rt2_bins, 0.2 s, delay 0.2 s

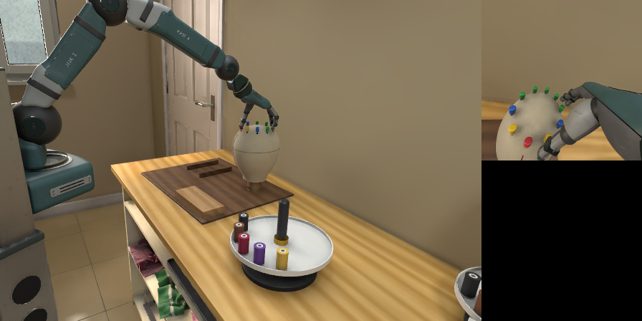R 606 -361 1073, 27 16 -95, 52 -86 0, 95, tips 15 -8 124, 24 101 125, 6 102 126. Camera -417 -800 1308, 85 42 -32, 45 -89 3

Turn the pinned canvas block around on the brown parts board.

0 128 128 127 128 128 128 18 128 132 128 128 123 128 128 124 128
